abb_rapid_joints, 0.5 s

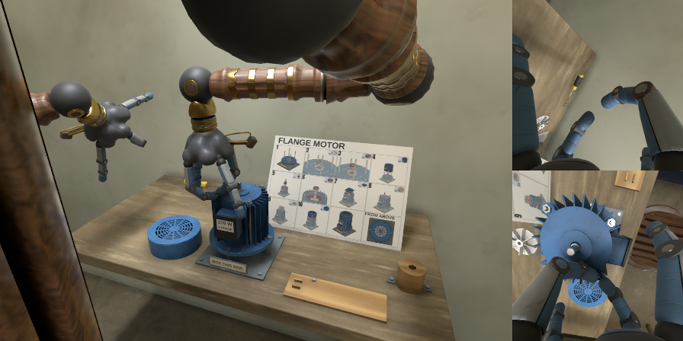R joints 18 76 -99 116 72 -92 -48, 491 59 193, 3 -7 -100, -84 54 -6, 4, tips 0 -11 164, 116 0 177, 4 12 163, -116 0 177. L joints 97 60 -111 146 5 -81 -49, 582 410 289, 78 26 -57, -6 94 34, 24, tips 0 22 163, 144 0 160, 0 -22 163, -146 0 157. Torso joints 418. Base. Camera -138 -316 569, 85 35 -39, 37 -93 -2
T_ROB_R: MoveAbsJ [18.4,76.0,-99.1,116.2,71.9,-92.2,-48.1], vmax, fine, tool0;
T_ROB_R: g_MoveTo 4.1;
T_ROB_R: Set_thumb [0.0,-11.4,163.7];
T_ROB_R: Set_index [115.5,0.0,176.9];
T_ROB_R: Set_middle [4.2,12.3,163.4];
T_ROB_R: Set_ring [-115.6,0.0,177.4];
T_ROB_L: MoveAbsJ [97.3,59.7,-111.2,145.6,5.3,-81.2,-48.7], vmax, fine, tool0;
T_ROB_L: g_MoveTo 24.3;
T_ROB_L: Set_thumb [0.0,21.8,163.0];
T_ROB_L: Set_index [143.5,0.0,159.8];
T_ROB_L: Set_middle [-0.2,-22.1,162.8];
T_ROB_L: Set_ring [-146.0,-0.1,157.4];
Set_torso [417.7];
Set_base [0.0,0.0,0.0];

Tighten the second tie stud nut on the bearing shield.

T_ROB_R: MoveAbsJ [18.5,75.8,-99.0,116.2,71.7,-92.3,-47.0], vmax, fine, tool0;
T_ROB_R: g_MoveTo 0.4;
T_ROB_R: Set_thumb [0.0,0.6,153.8];
T_ROB_R: Set_index [116.4,0.0,176.9];
T_ROB_R: Set_middle [0.2,-5.8,148.5];
T_ROB_R: Set_ring [-115.5,0.0,177.5];
T_ROB_L: g_MoveTo 24.6;
T_ROB_L: Set_thumb [0.0,21.8,163.1];
T_ROB_L: Set_index [146.4,0.0,157.0];
T_ROB_L: Set_middle [-0.6,-22.4,162.8];
T_ROB_L: Set_ring [-146.1,-0.1,157.4];
